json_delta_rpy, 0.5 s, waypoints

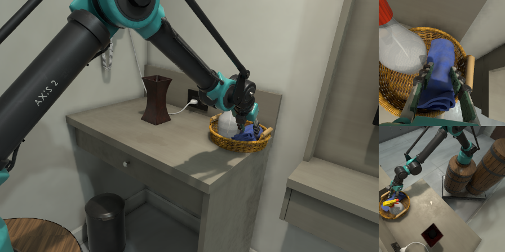R 902 542 66, 41 50 -76, 78 -63 0, 44. Camera 519 -390 462, 14 92 -38, 99 -13 7

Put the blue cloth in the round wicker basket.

{"arm": {"position": {"x": -35.2, "y": -51.1, "z": 101.9}, "rotation": {"roll": 0.0, "pitch": -0.3, "yaw": 0.0}, "grip": 0.56}}
